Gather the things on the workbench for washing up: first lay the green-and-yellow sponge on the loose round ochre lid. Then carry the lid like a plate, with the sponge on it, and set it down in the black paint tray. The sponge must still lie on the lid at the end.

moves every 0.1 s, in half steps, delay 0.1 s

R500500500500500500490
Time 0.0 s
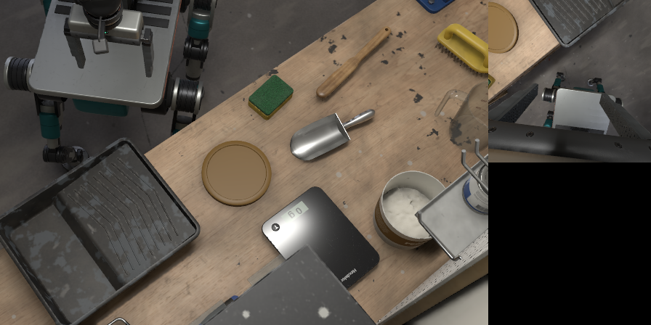C566 R453794435500600500401500512128e438671504

R516504501500494500500
R540512505500486500500
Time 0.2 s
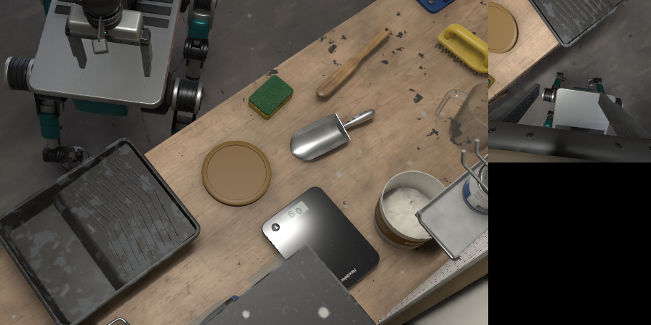C566 R453794435500600500401500512118e438671504

R572522507500476500500
R598530511500468500500
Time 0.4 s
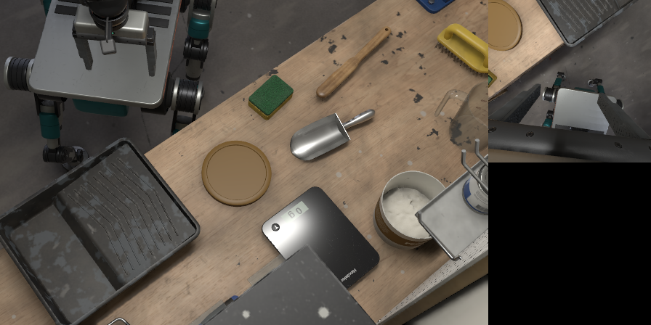C566 R457796435500600500400500507118e439671503

R615534514500464500500
R622536515500462500500
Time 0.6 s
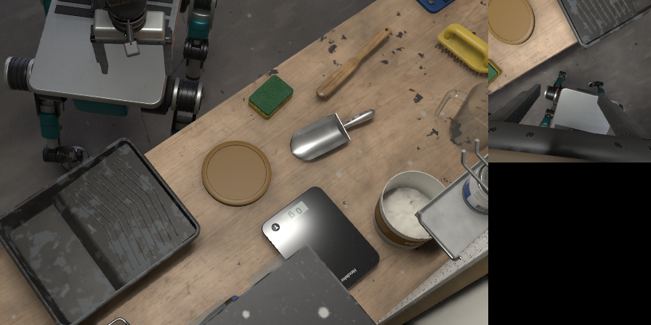C566 R466798436500600500400500496118e441672501

R625536515500460500500
R625536515499458498500
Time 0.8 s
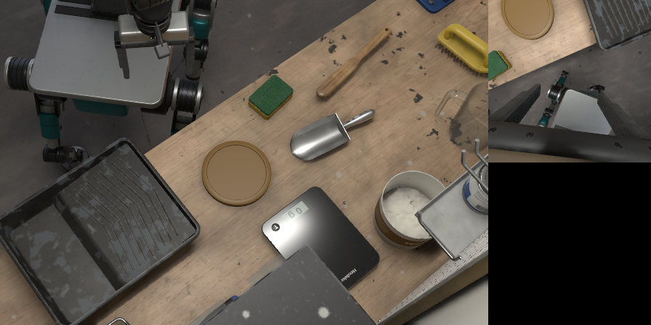C566 R477802438499600500401499485118e444673498

R624536514499458498500
R624536514499460498500
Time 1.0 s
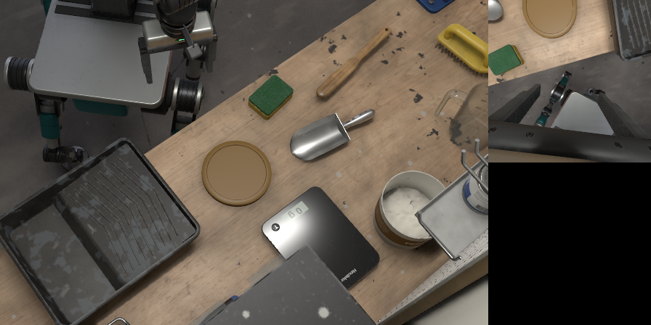C566 R488805439499600500404499472118e449675494

R624538514500460500500
R624542514500462500500
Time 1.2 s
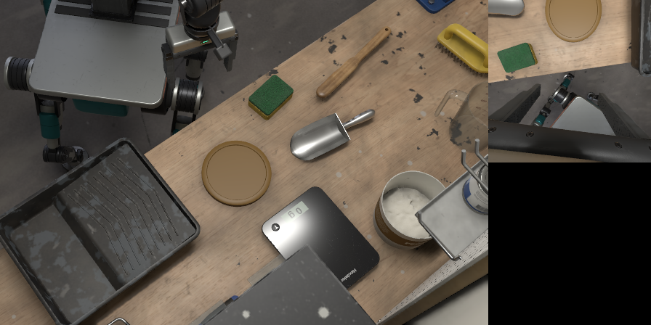C566 R499808440500600500408500460118e454678490

R622546515499462498500
R620552514499464498500
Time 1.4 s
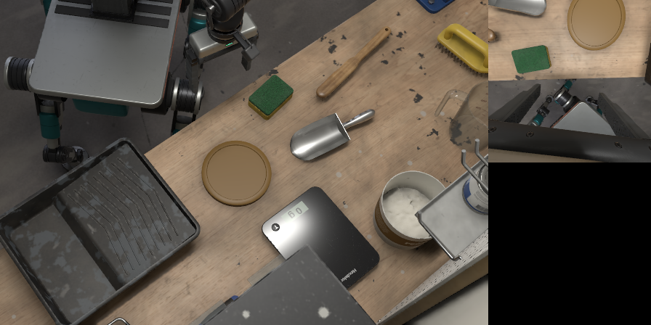C566 R510812441499600500414499450118e459682487

R615556514499466498500
R611562513499466498500
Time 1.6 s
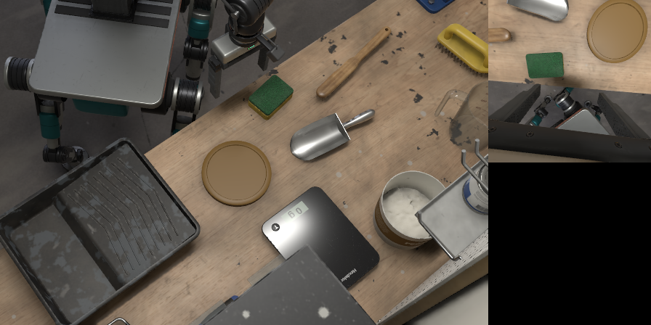C566 R520816442499600500420499440118e466687483

R594560511499472498500
R571550508499480498500
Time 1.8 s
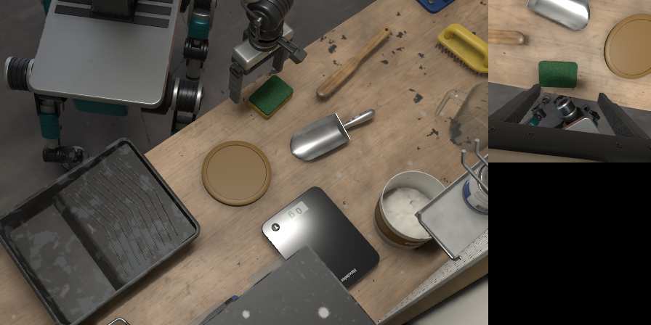C566 R530822444499600500426500432118e472692480

R545534505499488498500
hold
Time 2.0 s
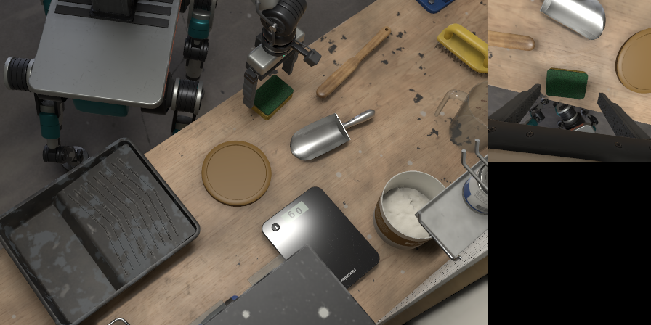C566 R536826444499600500430500428118e477697478

R509506500
hold
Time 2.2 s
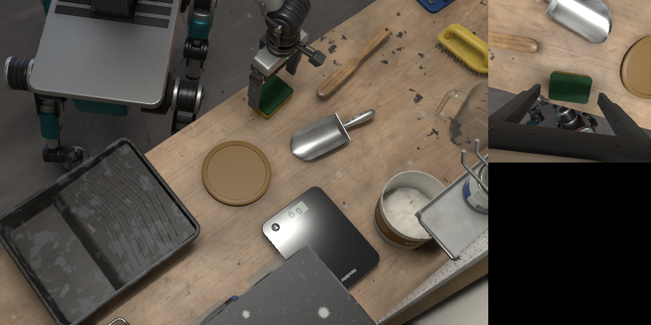C566 R537828445500600500431500427118e479699478

hold
R499502498
R499516498
R499534498
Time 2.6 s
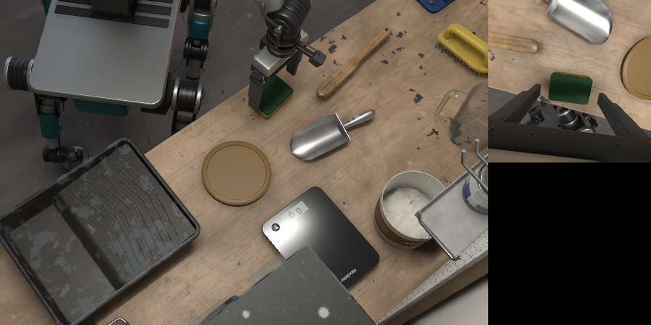C566 R538828445500600500431500427118e479699477

R501550497
R501554497
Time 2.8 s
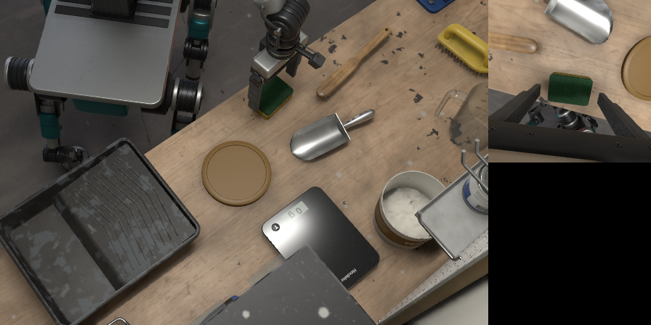C566 R538830444500600500431500427118e480701477

R502548499
R500540500
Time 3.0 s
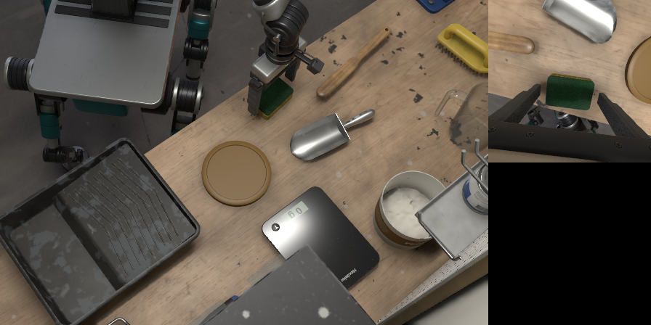C566 R538835444500600500431500427118e482703475

R500524500
R500512500
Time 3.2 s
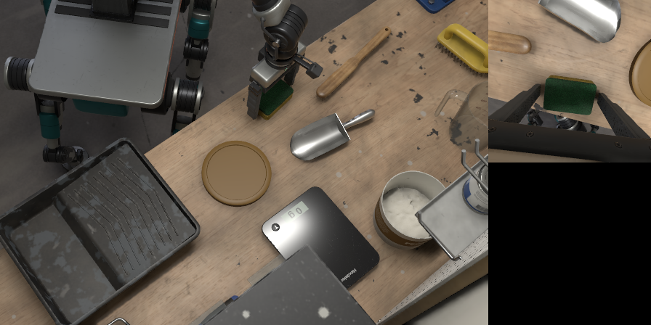C566 R538839444500600500431500427118e483706474

hold
R500500500500500500462
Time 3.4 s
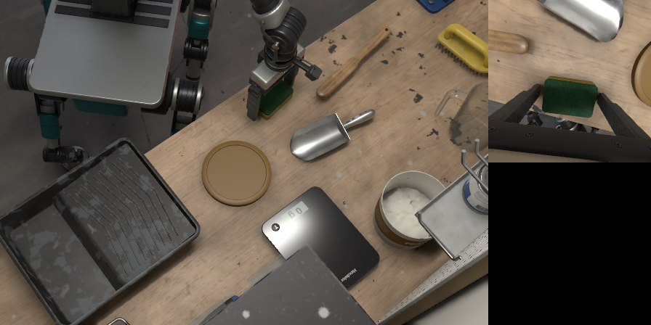C566 R538840444500600500431500427118e484706474

R500500500
hold
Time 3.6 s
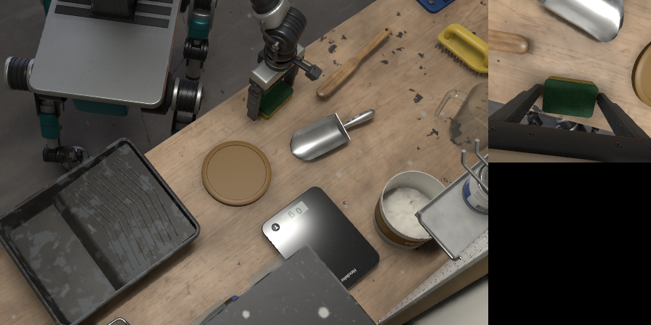C566 R538840444500600500431500427108e484706474

hold
hold
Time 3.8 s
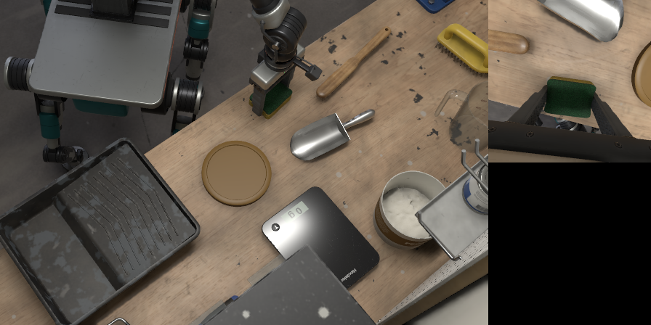C566 R538840444500600500431500427082e484706474

hold
R497476495
R496452487
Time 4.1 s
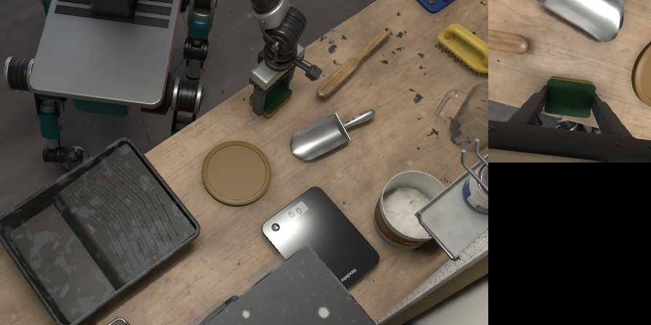C566 R538840444500600500431500427082e484706474

R490424469500502500500
R482414453
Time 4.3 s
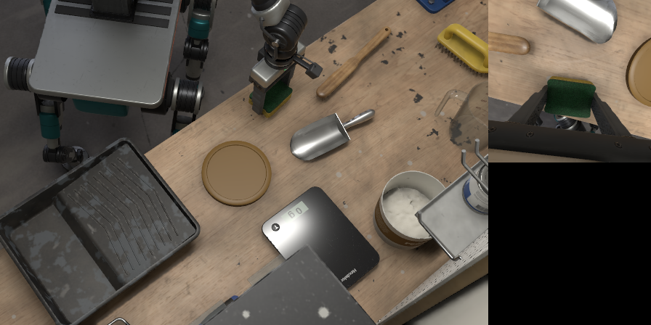C566 R537835443500600500431500427082e482704475

R472424427500506500500
R465446408500508500500
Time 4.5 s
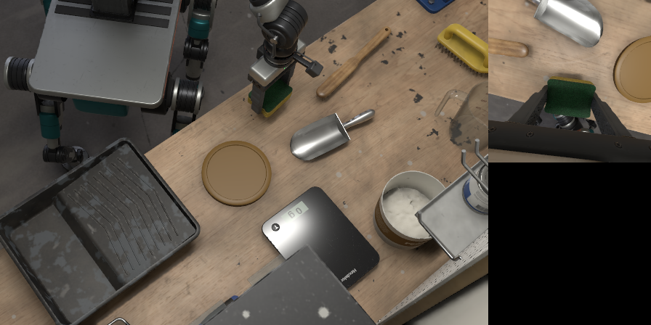C566 R536827438500600499431500428082e479701475

R461472395502510499500
R458490389501512502500
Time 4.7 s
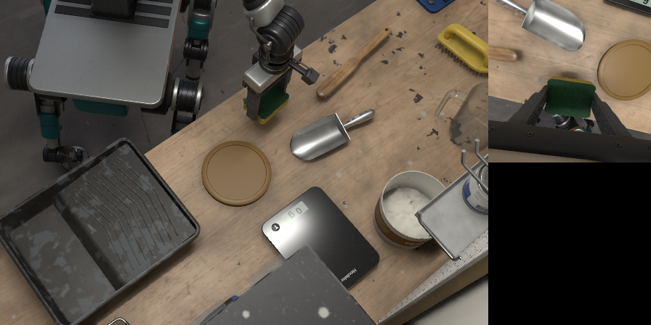C566 R533823430500600500429500430082e475700473

R456502386500512500500
R456510386500510500500
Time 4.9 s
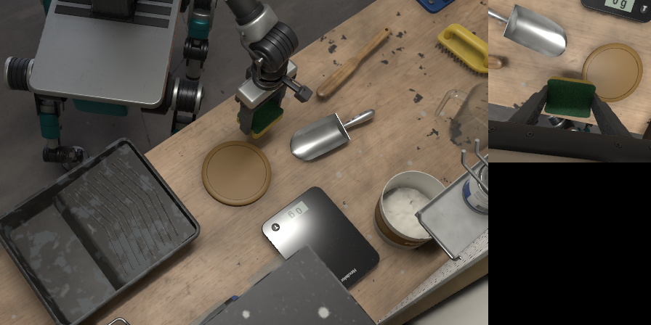C566 R529822420500600500426500432082e473703469

R458522389500510500500
R460530397500508500500
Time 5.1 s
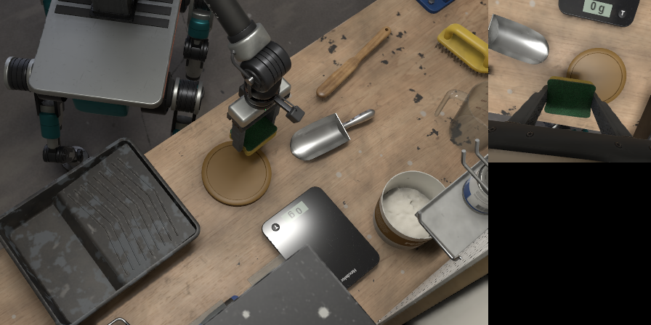C566 R525823410500600501424500435082e472707465

R469532417498506501500
R478528440497504499500
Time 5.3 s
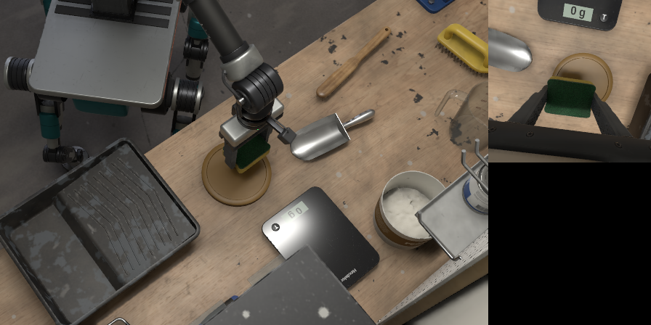C566 R522826401500600501423501437082e471713460

R488518466
hold
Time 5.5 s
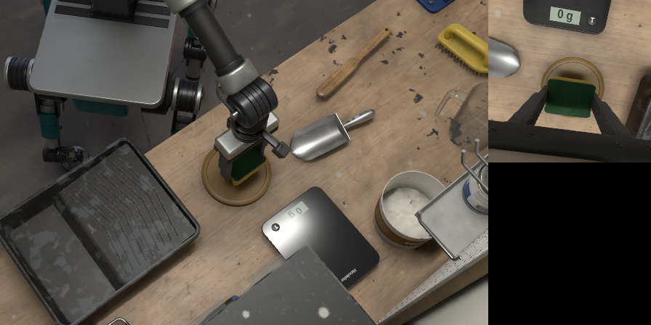C566 R520828396500600500422500438082e470717457

R498502496
hold
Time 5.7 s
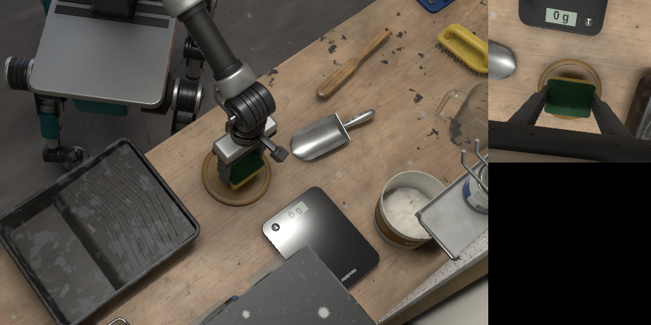C566 R519829395500600500422500438082e470719457

hold
R500518500
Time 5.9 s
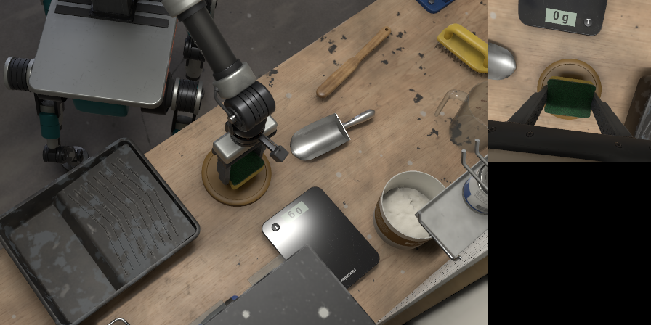C566 R519829395500600500422500438082e470718457

R500536500
R500544500
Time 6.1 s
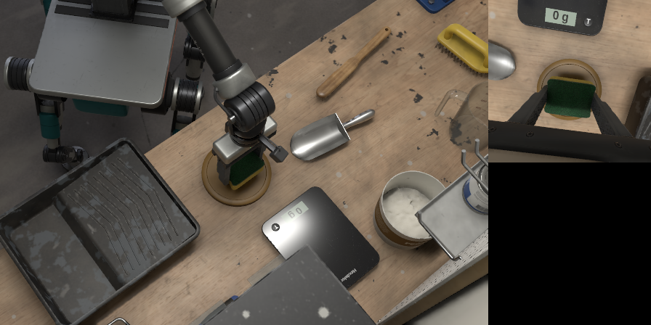C566 R519830395500600500422500438082e470719456

R500538500500500500525
R500524500
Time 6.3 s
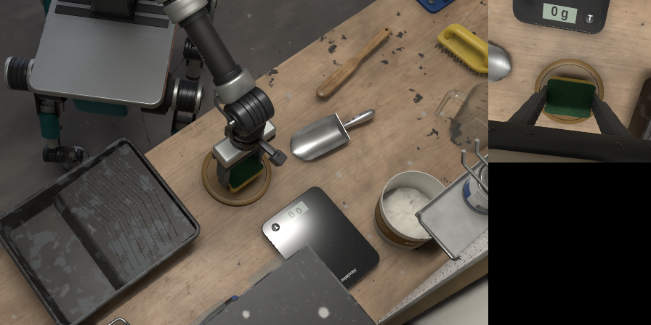C566 R519834395500600500422500438082e471721456

R500512500
hold
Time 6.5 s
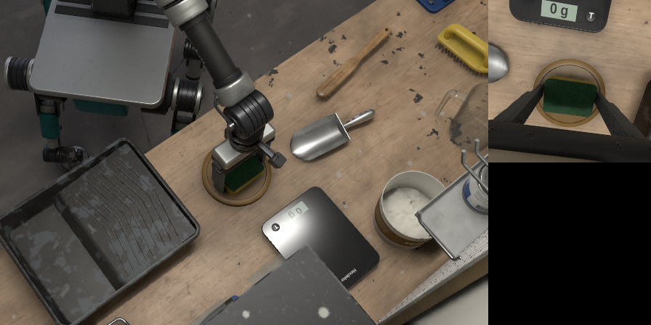C566 R519836395500600500422500438107e471722455

hold
hold
R514498482496500497500
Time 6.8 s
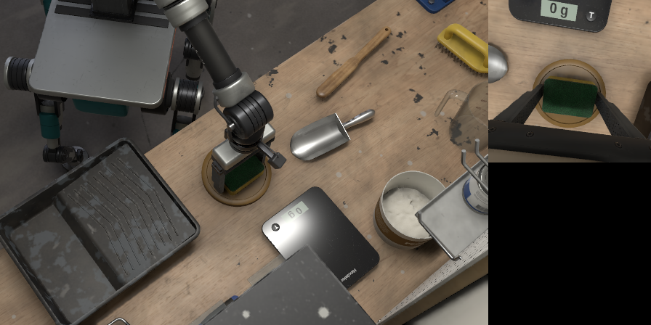C566 R519837395500600500422500438107e471723455

R529496464492500493500
R547494442486500489500
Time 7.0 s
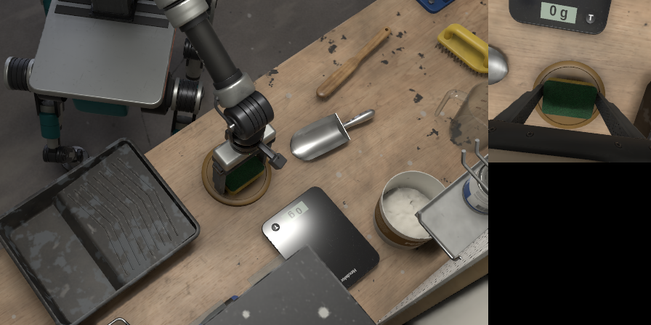C566 R520836393501600499422500438107e471723455

R557494428482500486500
R552502433482500486500
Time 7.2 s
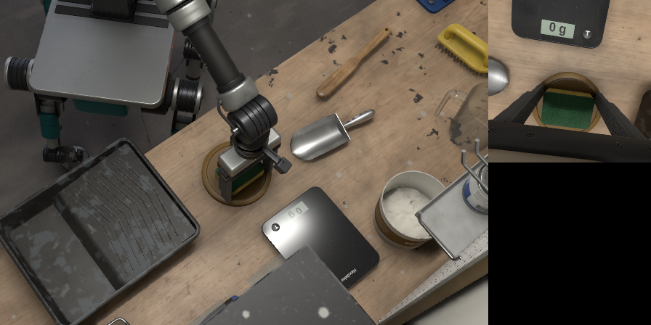C566 R525836388505600494422500438107e472726454

R539514448486500489500
R513522481490500494500
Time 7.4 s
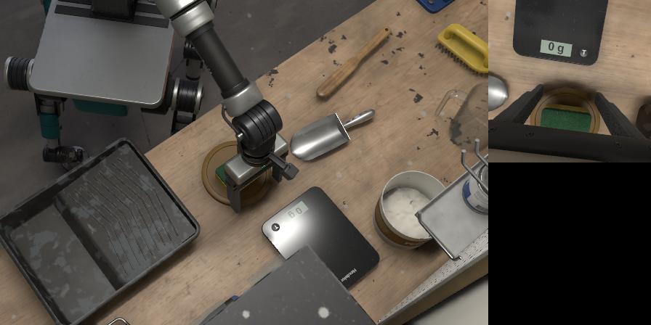C566 R529836382508599490422500438107e474730454

R494522510
R474514533
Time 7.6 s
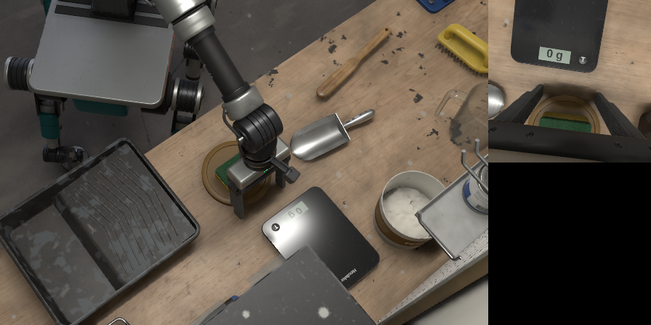C566 R530839381510599487422500438107e474732453

R463506544
R451500559
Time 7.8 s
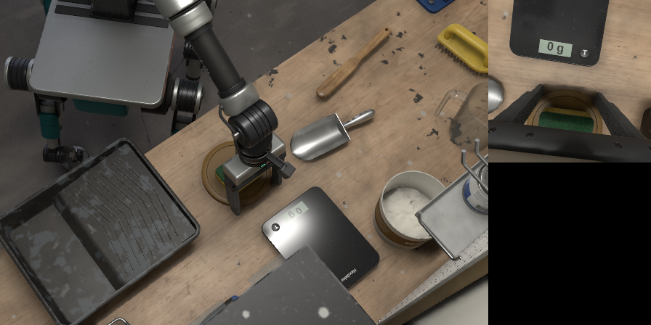C566 R528840384511598486422500438107e473729454

R442500572
R436500584
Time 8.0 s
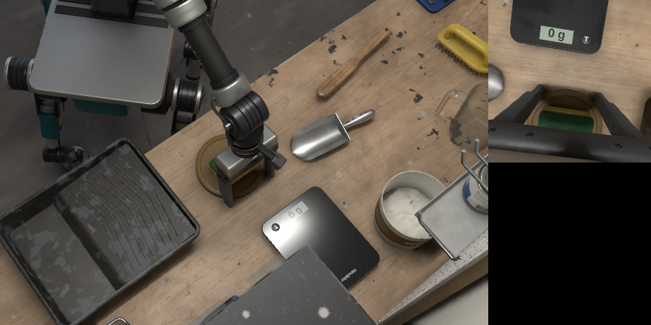C566 R524840389511598486422500438107e471722455

R431500587
R432500586
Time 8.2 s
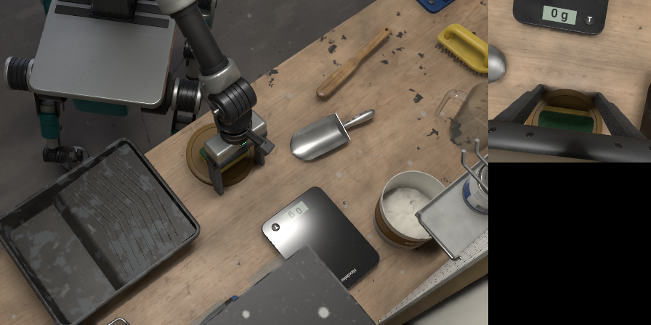C566 R518840396511598486422500438107e468715458

R438500579
R451500564
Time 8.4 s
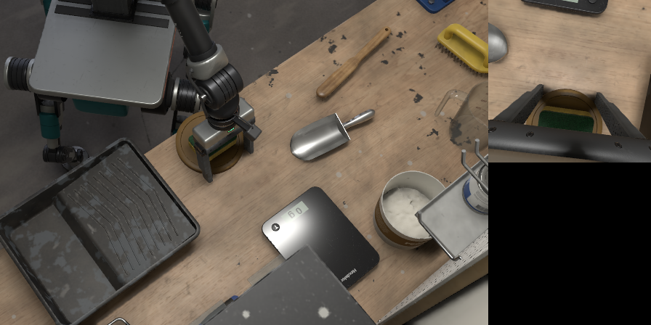C566 R512840404511598486422500438107e465708461

R464500546
R481500525
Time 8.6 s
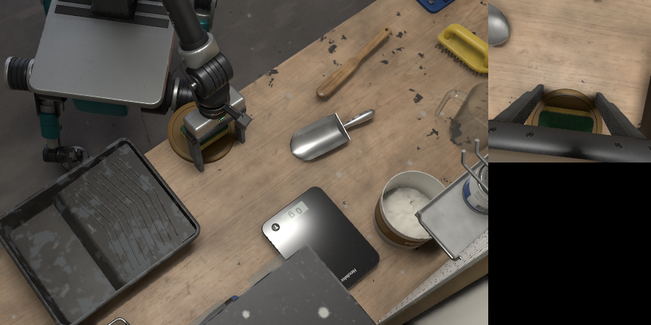C566 R508839409511598486422500438107e463704463

hold
R499500503
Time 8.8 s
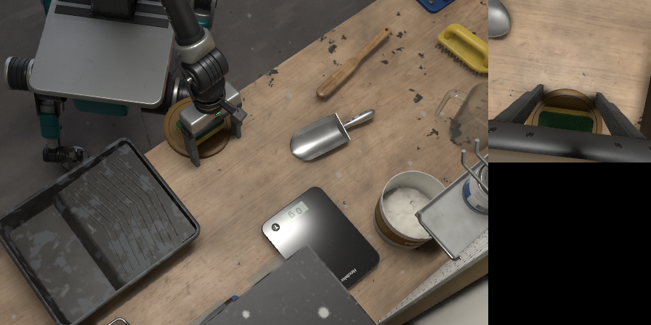C566 R506840411511598486422500438107e463702464

hold
R500500500
hold
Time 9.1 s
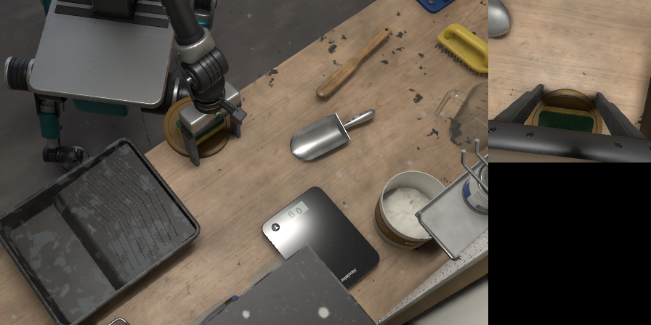C566 R506840411510598486422500438107e462702464

R503482496
R505454493501502497500
R508422494504504489500
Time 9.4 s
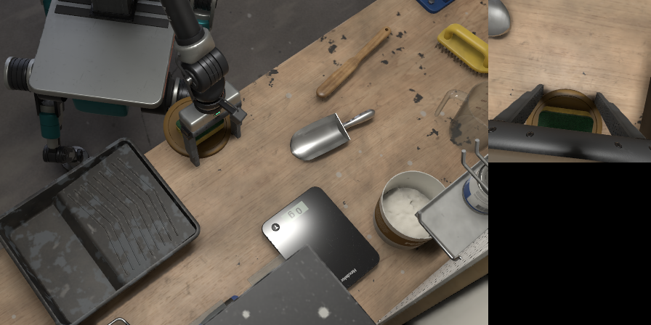C566 R506839411510599486422500438107e462702464

R508402498508508476500
R498406505513510467500
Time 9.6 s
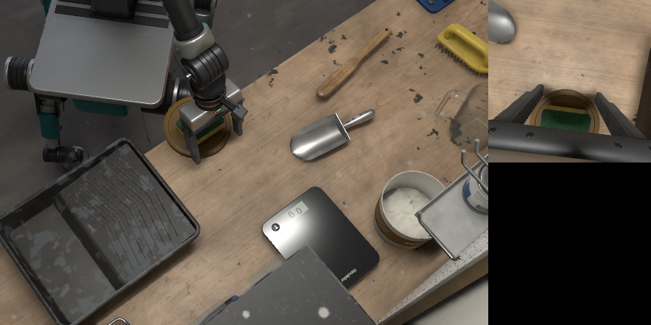C566 R507833411512598487421502439107e459699466

R486424513516512459460
R472454520518512458460
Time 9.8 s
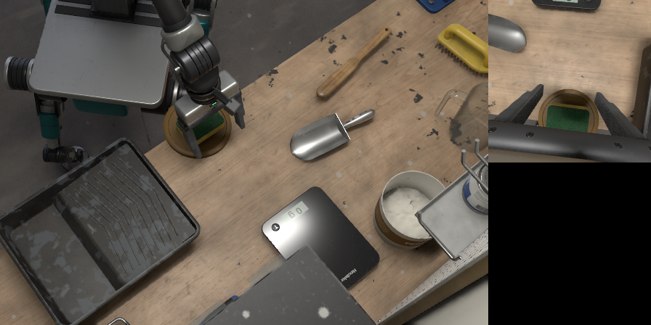C566 R507824411521597489420511441107e451694467

R461478525517514456460
R455492526517514456460
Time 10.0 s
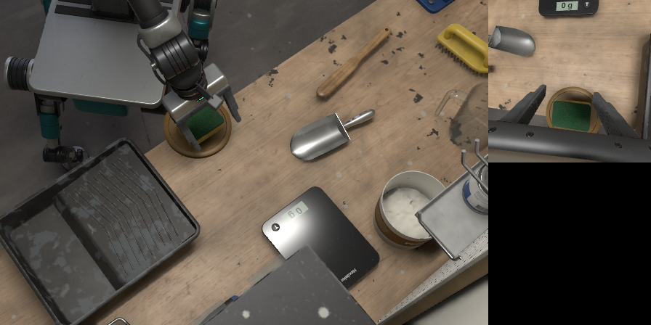C566 R505819412533594493420524445085e439693466

R450498526517514456478
R449500527517514456500
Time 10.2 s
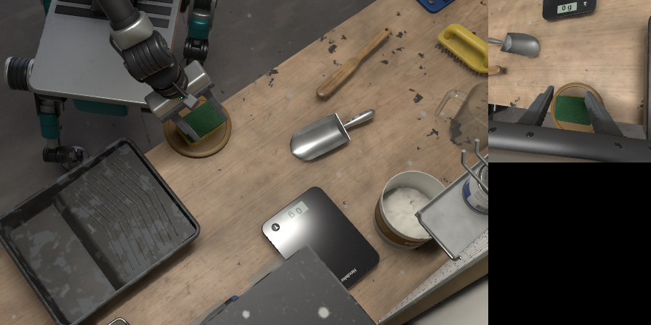C566 R501818415544590496421537450054e426694465

R447500528517514456500
R446498526517514456500
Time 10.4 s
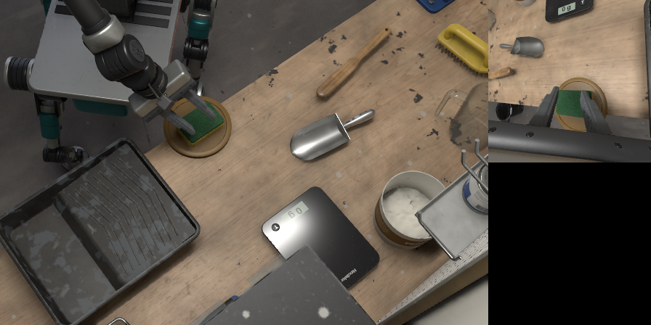C566 R497818417555583498425549456045e412699464

R445496524517514456500
R445496524516512455500
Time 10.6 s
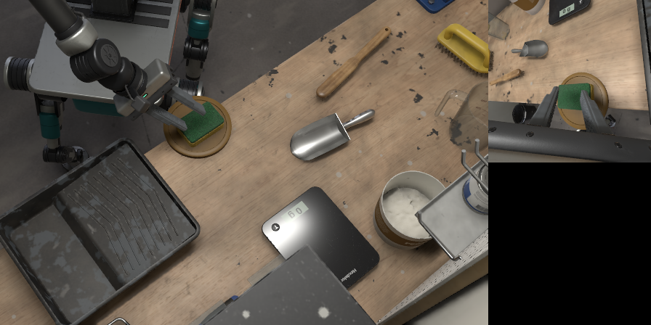C566 R492818420566575500430561462045e398705465

R446498526516512455500
R447502523517514456500
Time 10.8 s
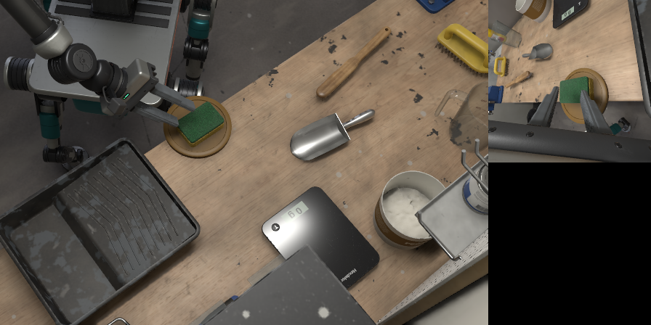C566 R487818422575566500438571468045e385714467

R450506522515514457500
R458518518515514457500e404634555
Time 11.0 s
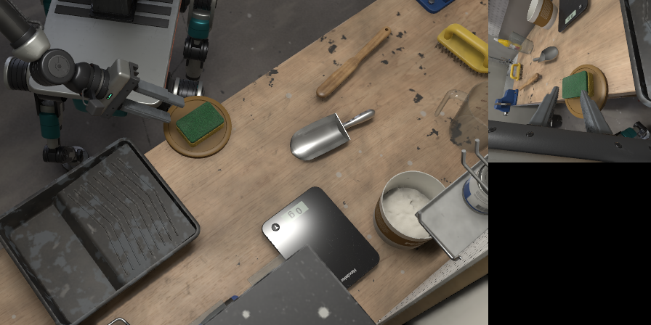C566 R482818424583555500447581474045e373724471

R465532515517514456500
R471548509517514456500
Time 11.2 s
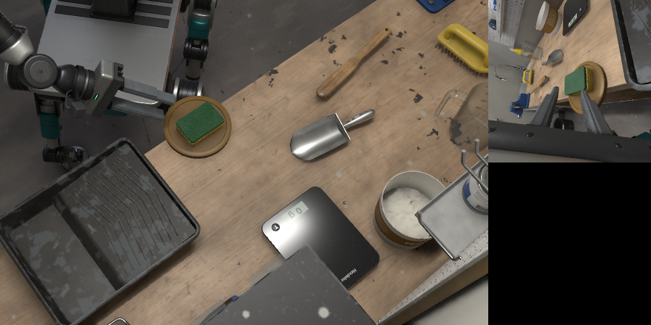C566 R478819426590544498457588480045e364735476

R479562508518512458500
R483572506516512459500
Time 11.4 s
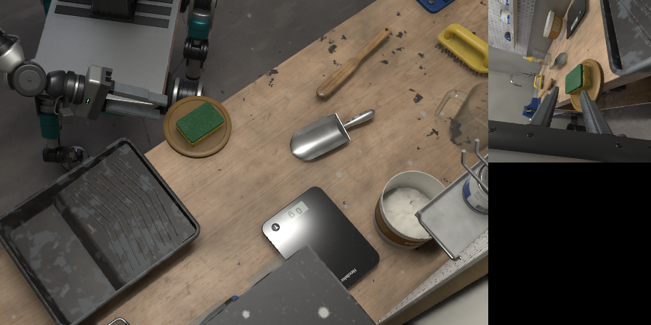C566 R476823427595531497468594486045e358749480

R487576504516514459500
R488568503514512464500
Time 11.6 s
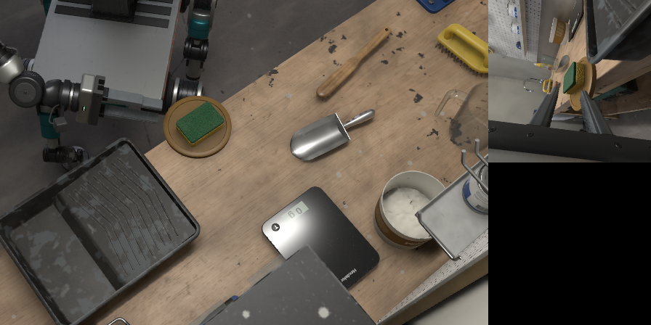C566 R474829427598519494480598492045e356763483

R492554502511510472500
R496536500507506483500
